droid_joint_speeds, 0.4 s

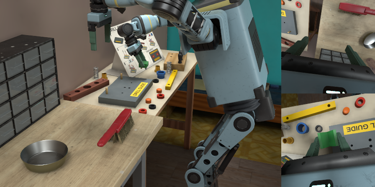R joints 99 28 -89 80 102 -104 49, 454 -165 127, -49 -5 -87, -10 100 0, 49. L joints 8 122 23 101 122 -91 22, 408 438 404, 0 0 -100, 0 100 0, 110. Torso joints 455. Base. Camera -208 1658 786, 32 -86 -40, -94 -35 0

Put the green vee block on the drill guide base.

[-0.01, -0.68, -0.03, -0.68, 0.02, 0.06, 0.04, 0.59, -0.01, 0.00, 0.00, 0.00, 0.00, 0.00, 0.00, 0.00, 0.001, 0.000, 0.000, 0.000]
